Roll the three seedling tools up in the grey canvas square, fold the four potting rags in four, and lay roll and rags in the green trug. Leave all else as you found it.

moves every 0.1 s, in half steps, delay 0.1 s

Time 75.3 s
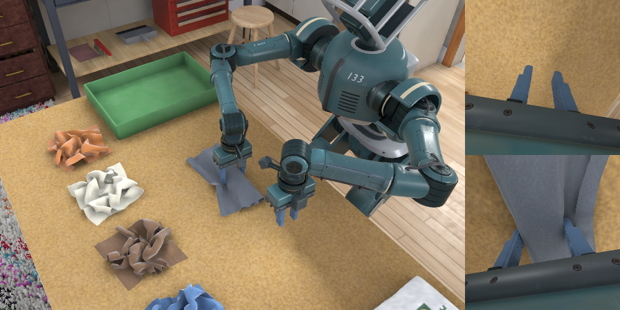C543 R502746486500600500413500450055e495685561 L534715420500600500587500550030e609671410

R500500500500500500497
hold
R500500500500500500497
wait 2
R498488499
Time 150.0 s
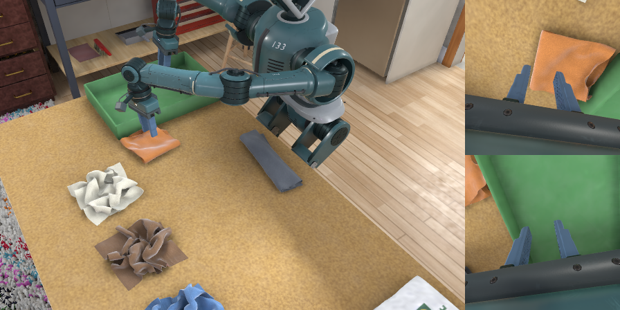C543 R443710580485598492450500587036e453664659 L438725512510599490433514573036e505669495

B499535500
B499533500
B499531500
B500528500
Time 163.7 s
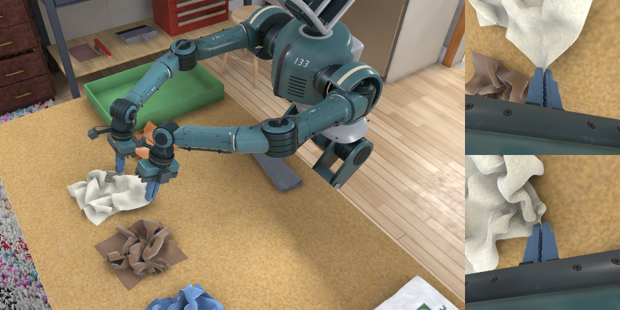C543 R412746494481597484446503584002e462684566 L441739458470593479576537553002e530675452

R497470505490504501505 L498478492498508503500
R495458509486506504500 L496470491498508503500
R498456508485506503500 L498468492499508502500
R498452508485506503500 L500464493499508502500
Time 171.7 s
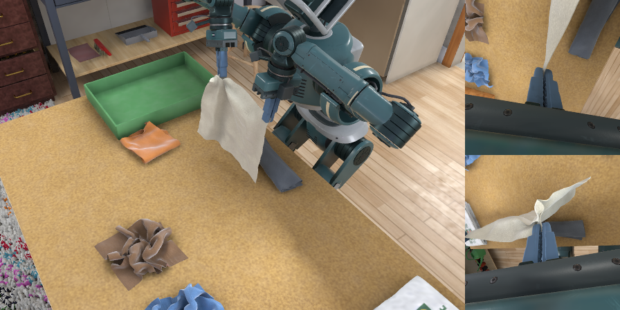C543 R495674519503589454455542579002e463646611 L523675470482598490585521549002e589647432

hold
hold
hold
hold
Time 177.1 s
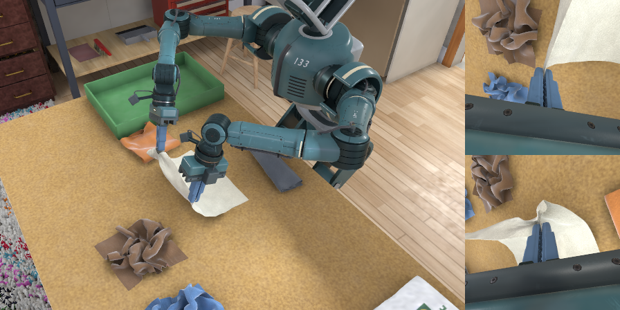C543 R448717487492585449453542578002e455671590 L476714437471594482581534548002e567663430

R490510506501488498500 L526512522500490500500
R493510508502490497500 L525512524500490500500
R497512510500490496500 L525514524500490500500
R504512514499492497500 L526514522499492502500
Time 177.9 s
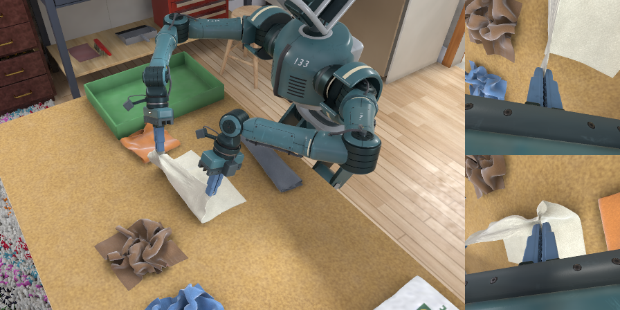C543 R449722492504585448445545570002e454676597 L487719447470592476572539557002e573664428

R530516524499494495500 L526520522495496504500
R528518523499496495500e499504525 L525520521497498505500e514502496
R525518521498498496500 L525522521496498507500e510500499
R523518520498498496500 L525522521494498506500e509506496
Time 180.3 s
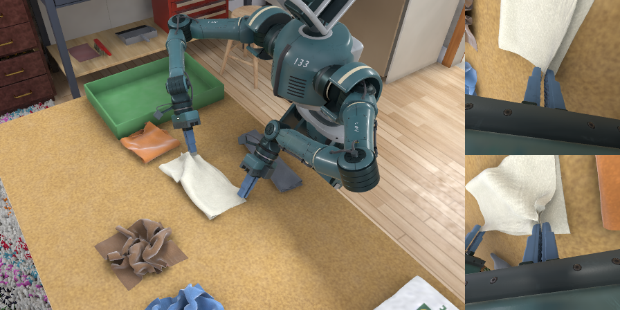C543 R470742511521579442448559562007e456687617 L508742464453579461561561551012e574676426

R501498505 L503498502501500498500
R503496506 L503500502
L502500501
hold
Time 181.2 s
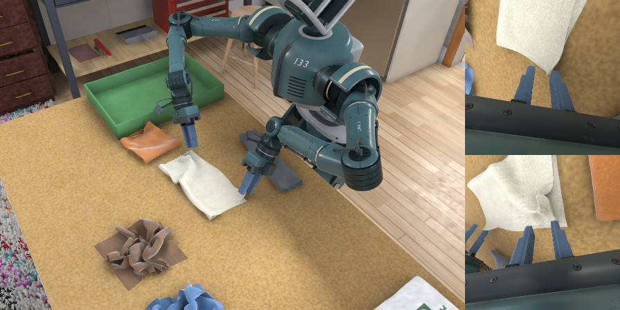C543 R469737514520580443448558563026e457685620 L510740466457583464563556553024e576674426

R491468527509500505500 L506480501512486491500
R490470529512502507500 L505480499515476495500
R490472529514502508500 L503482495516470496500
R492472530514502508500 L502482492518468497500
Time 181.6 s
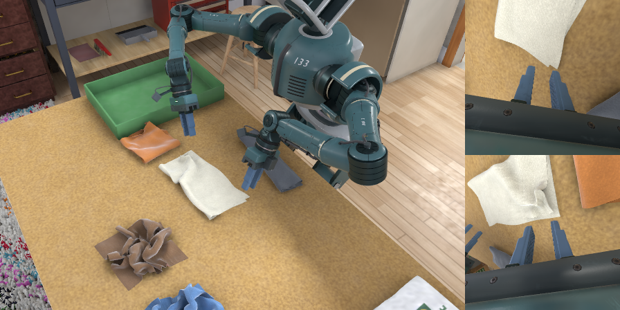C543 R467730521515585449446550567026e458679624 L513735466467589470559545567024e578670426

R492474533514504508500 L499484490516468496500
R492474533514504508500 L498484487515470497500
R492476533514502508500 L495484485515470497500
R494476534514502508500 L494486483516468496500
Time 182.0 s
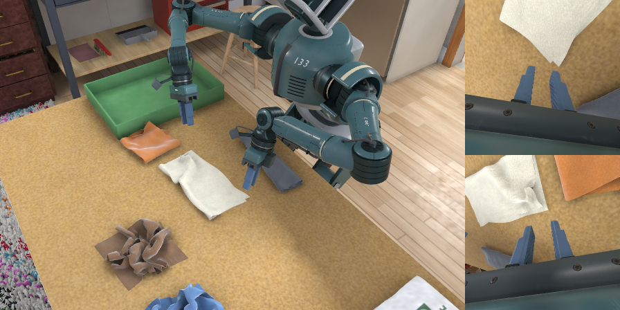C543 R466724527510590457444541572026e458675626 L512732464475593474545535582024e579669426

R494476534514502508500e506476513 L491486481516468496500
R496476535514502508500e507474511 L490488478515470497500
R496478535514502508500 L486488476517470498500
R496480535513502510500 L484490472518470497500e504494500
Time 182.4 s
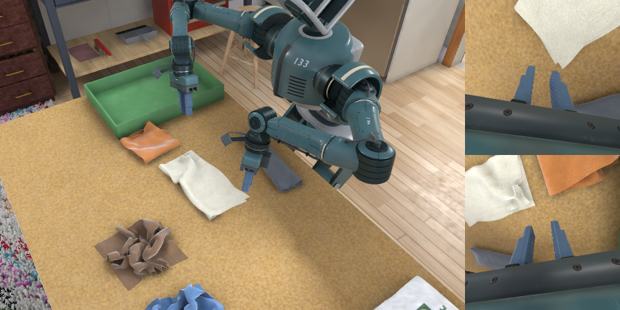C543 R464718536502594467443528577026e460669629 L510728459484597482522521595024e581669426

R497480537513502510500 L479492469516470496500
R498482536512504507500 L479492469514472496500
R500490521507502504500 L486496480508482498500
R500498507
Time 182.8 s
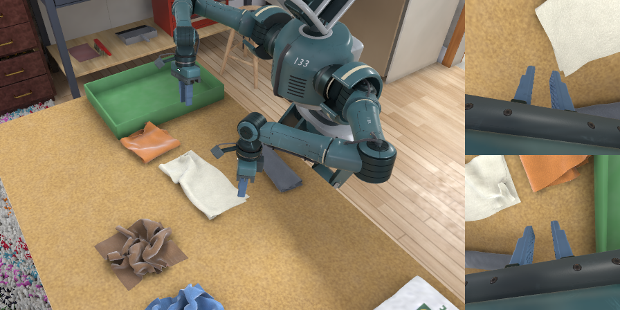C543 R464715542496597475444519580026e462667631 L507727453489599490503510599024e581669426

hold
hold
hold
B500503500
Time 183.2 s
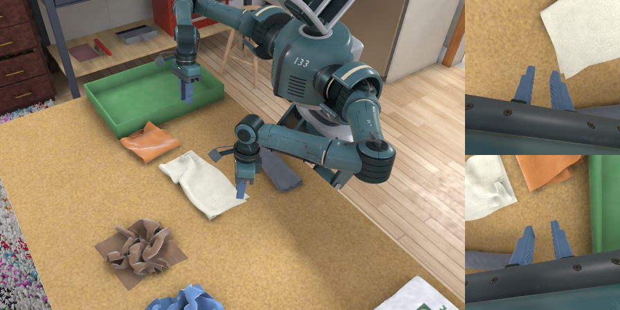C543 R464715543495597476443518581026e462667632 L506726452490599491500509600024e580669426

B500510500
B500517500
L501500498 B500523500
B499528500
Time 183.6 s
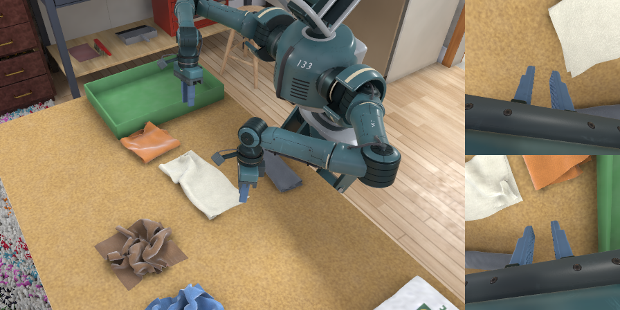C543 R467715538496597475443518581026e465667626 L509726447490599491500509600024e584669420

B499532500
B499533500
B500533500
B500532500
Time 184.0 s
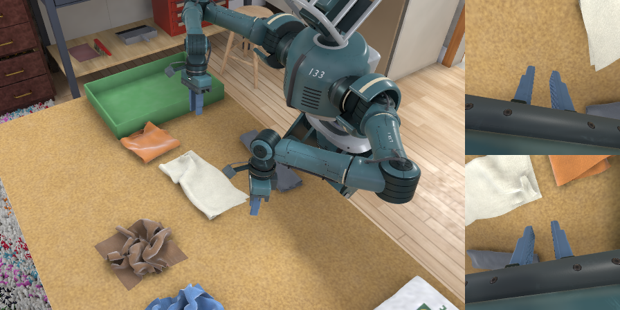C543 R474715526495597476443518581026e472667614 L517726435490599491500509600024e591669408

B500528500
B499523500
B499518499
B500512499
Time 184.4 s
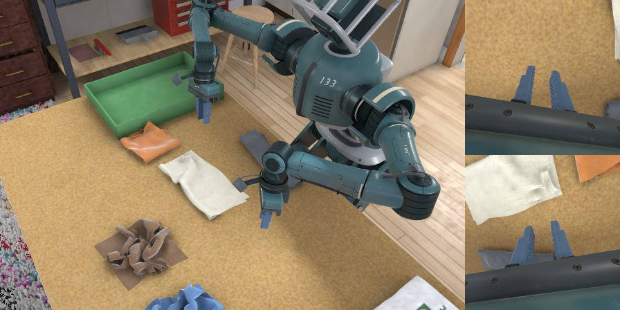C543 R480715517495597476443518581026e477667606 L522726426489599491500509600024e596669400

hold
hold
hold
hold
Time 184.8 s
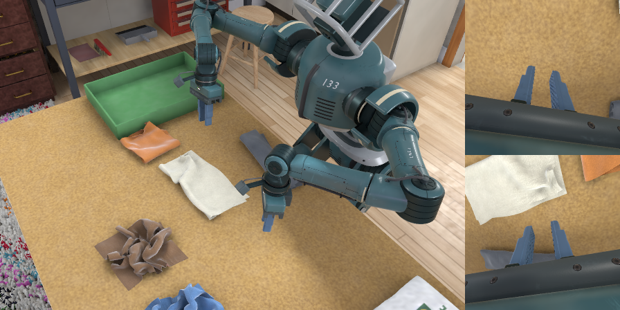C543 R480715516495597476444518581026e479667604 L522726425490599491500509600024e597669398

hold
hold
R511508462506498501516
R519518423511494502500
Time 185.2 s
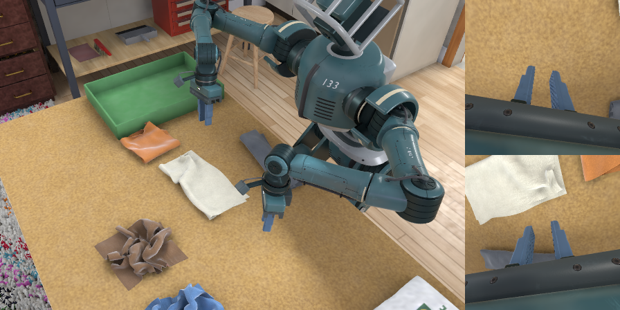C543 R481715513495597477443516581030e477666600 L523726425490599491500509600024e597669398

R523524409513492501500
R522524415513494501500
R521524420515494502500
R520528422515494502500e501492387
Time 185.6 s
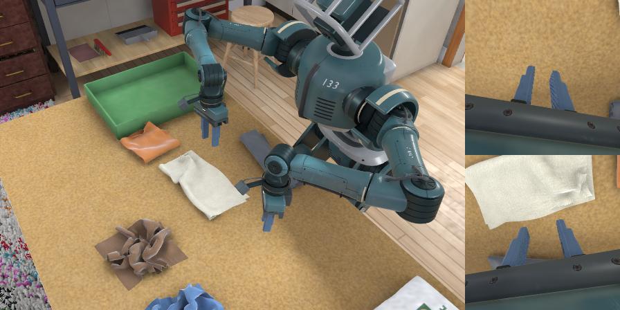C543 R486720496496599486439508579042e473664581 L523726425490599491500509600024e597669398

R518530425512494503500
R517530427511494502500
R518534425509496501500
R519536423507500500500
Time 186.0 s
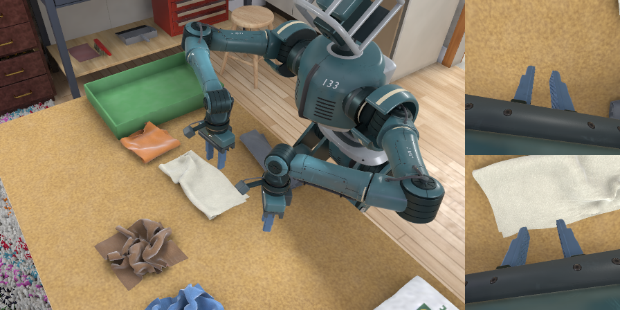C543 R490727477495600497436499577042e475665552 L523726425490599491500509600024e597669398

R518540425505500499500
R518544429505500499500
R514542441505500499500
R512540456505500499500
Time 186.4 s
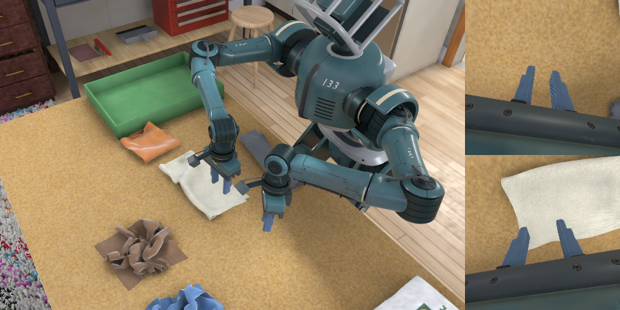C543 R494737462497600502436496577042e482671534 L523726425490599491500509600024e597669398

R506534478
R501530494
R498528499
R500526500500500500500
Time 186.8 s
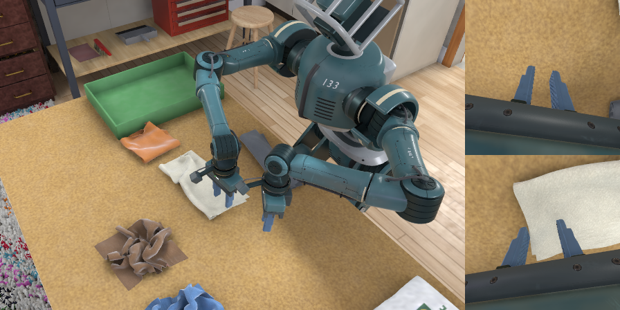C543 R495743459497600504436495577042e484675530 L523726425490599491500509600024e597669398

R500522500
R500518500
R500510500
hold
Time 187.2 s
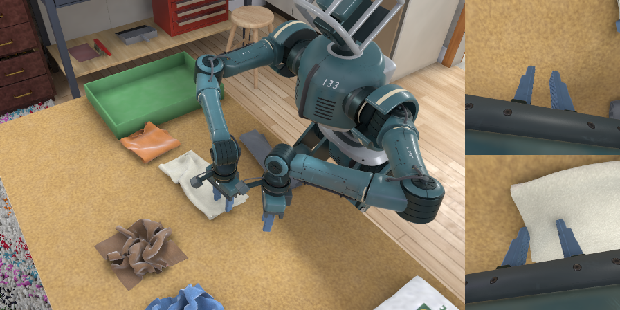C543 R495747459497600504436495577042e484677530 L523726425489599491500509600024e597668398

hold
R502506497500500500510
R506506494
hold
hold
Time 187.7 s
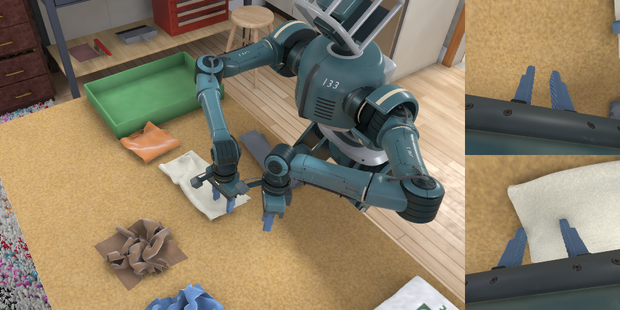C543 R495747458497600503436495577051e484677529 L523726425490599491500509600024e597669398

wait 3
R502506501502500501497
R501506503
R499506502
R497506505500500500497
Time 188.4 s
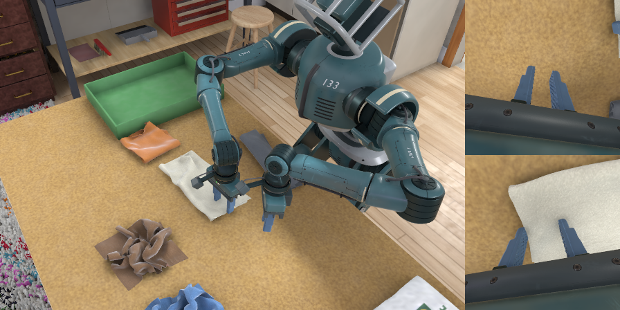C543 R496747458497600503436495577049e485677529 L523726425489599491500509600024e597669398

R496506507
R495504509503500499497
R495504509
R494504506502502501497
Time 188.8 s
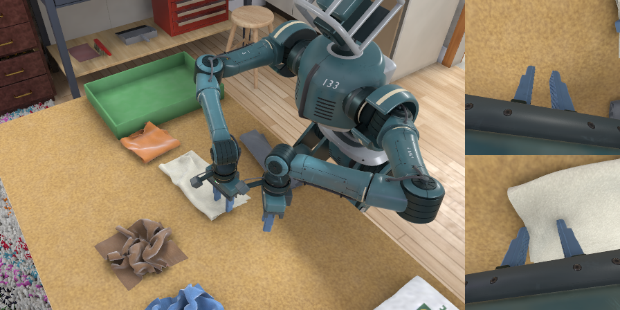C543 R495747459498600503436496577043e484677530 L523726425489599491500509600024e597669398

R494504506
R494504506502500501497
R493504508
R495504509502500501497
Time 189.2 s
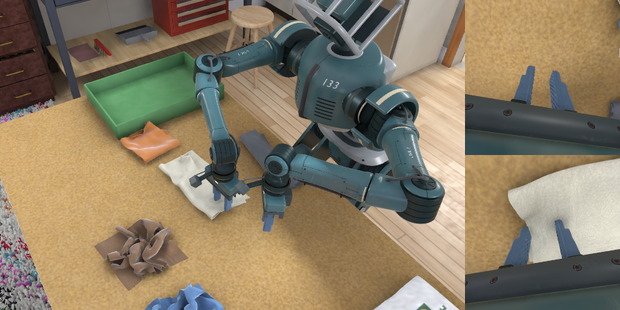C543 R494747460497600503436496577038e483677531 L523726425489599491500509600024e597669398

R493504508
R494504506502500501497
R494504506
R496504507502500501497
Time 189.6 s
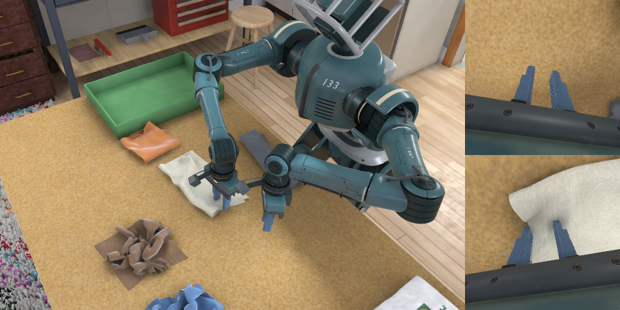C543 R494747460497600503436496577032e483677531 L523726425489599491500509600024e597669398

R495504509
R493504508502500501497
R494504506
R494504506502500501497
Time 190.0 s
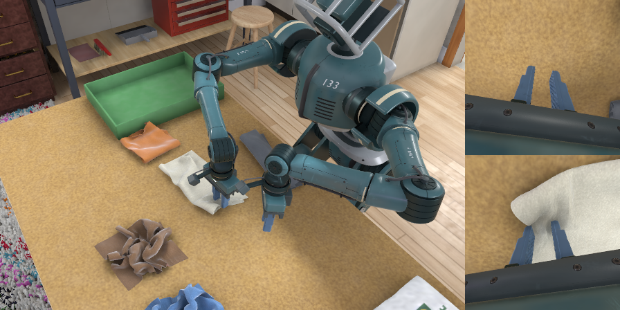C543 R493747461497600503436496577027e482677532 L523726425489599491500509600024e597669398

R494504506
R496504507502500501497
R496504507
R497504505502500501497
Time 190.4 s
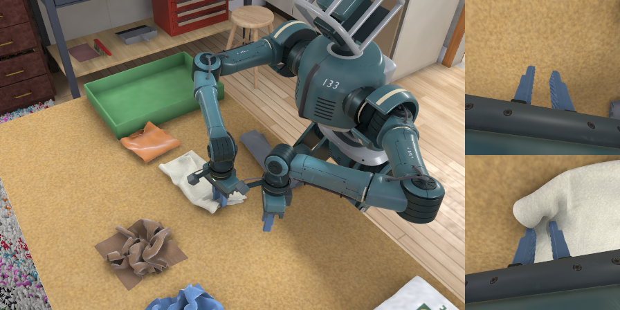C543 R493747462497600503436495577022e482677533 L523726425489599491500509600024e597669398

hold
R496504502502502501497
hold
R498504503500500500497
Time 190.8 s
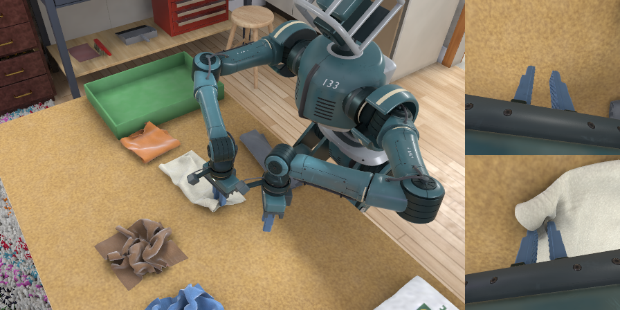C543 R493747462497600504436495577016e482677533 L523726425489599491500509600024e597669398

hold
R498504503502500501497
hold
R499504502503500499497
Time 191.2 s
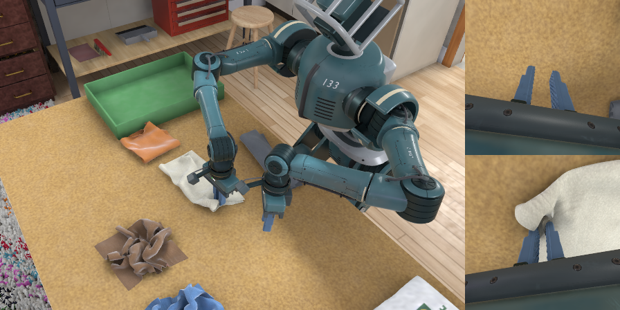C543 R493747462496600503436495577012e482677533 L523726425489599491500509600024e597669398

hold
R500504500500500500497
hold
hold
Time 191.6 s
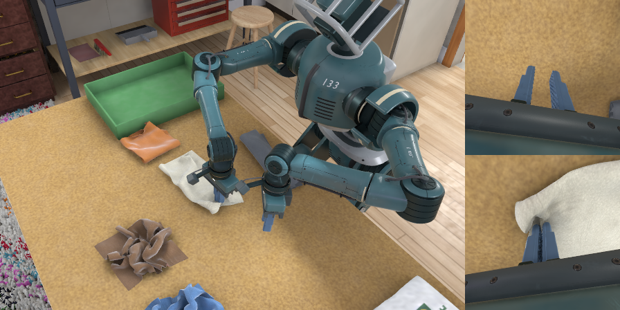C543 R492747462496600504436495577003e482677533 L523726425489599491500509600024e597669398

hold
hold
R500504500500500500497
hold
hold
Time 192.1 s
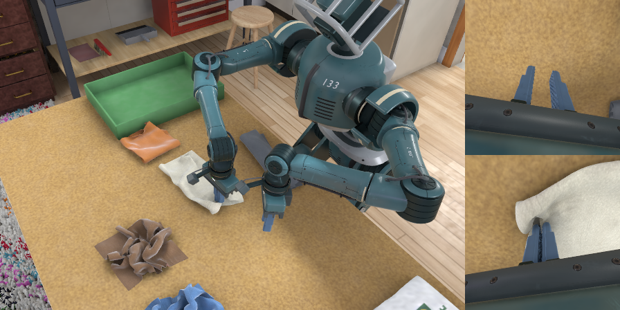C543 R492747462496600504436494577002e482677533 L523726425489599491500509600024e597669398

R498484503501500498506
R496464507
R491454511
R490454513498500499500
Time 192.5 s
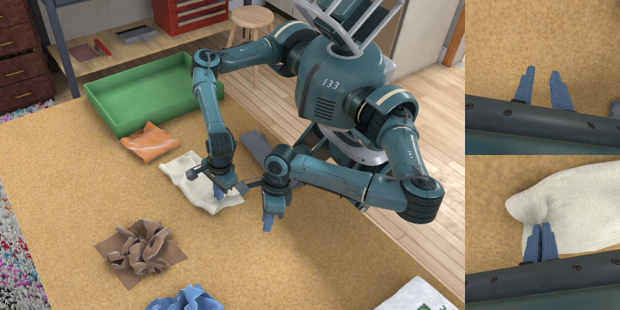C543 R492742463497600504436495577002e482675534 L523726425490599491500509600024e597669398

R487458514497500498500
R485460517495500497500
R483462520494500494500
R482464522492500493500
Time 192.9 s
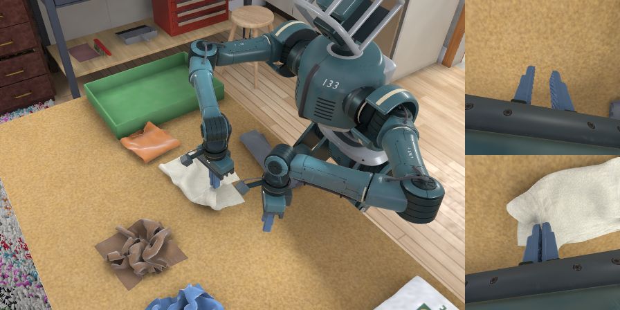C543 R488731467499600501436499577003e478670541 L523726425489599491500509600024e597669398

R479470525492500493500
R478474526491500492500
R477480528490500489500
R478482529488500488500
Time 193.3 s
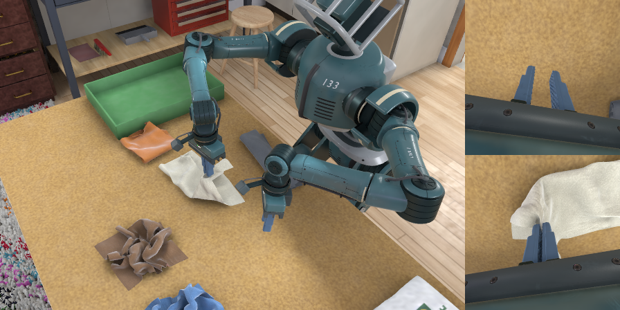C543 R484726472504600494436507576003e476668549 L523726425489599491500509600024e597669398

R476486530488500488500
R476486530486500487500
R475490532486500487500
R474494533487500490500
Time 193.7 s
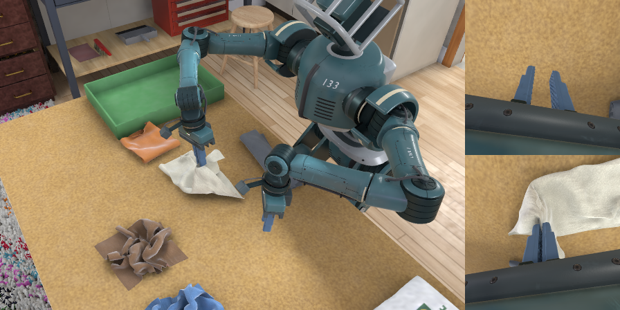C543 R478722480514598483437522575003e472671564 L523726425489599491500509600024e597669398

R483498520492500493500
R494498506
hold
hold
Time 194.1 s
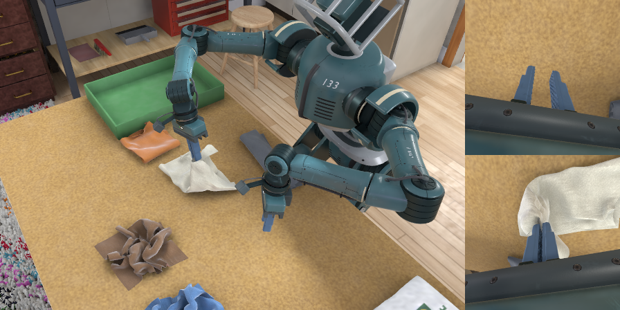C543 R476722482517597480438526574003e471672569 L523726425490599491500509600024e597669398

hold
hold
hold
R511502485506500506500
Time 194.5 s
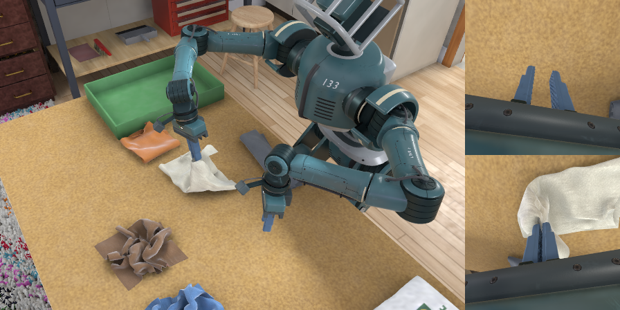C543 R476722482517597480438526574003e471672568 L523726425490599491500509600024e597669398

R523506472514500513500
R527508465517500515500e512476435
R525510468515500514500e515478439
R523512472515500514500
